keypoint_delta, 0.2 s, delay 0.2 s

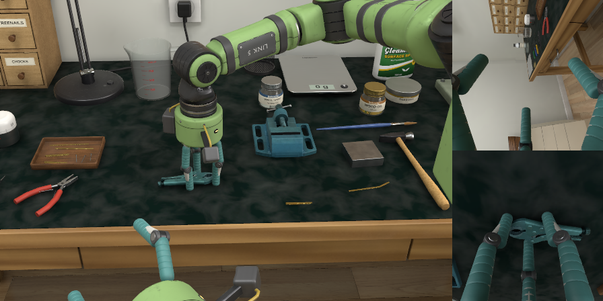R -49 589 792, 0 100 0, -69 0 -73, 44. L -114 433 407, -53 19 83, 53 83 15, 102. Camera 601, 0 56 83, 100 0 0

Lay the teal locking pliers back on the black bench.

R500500499515500516485500484 L500500500502504501497497499
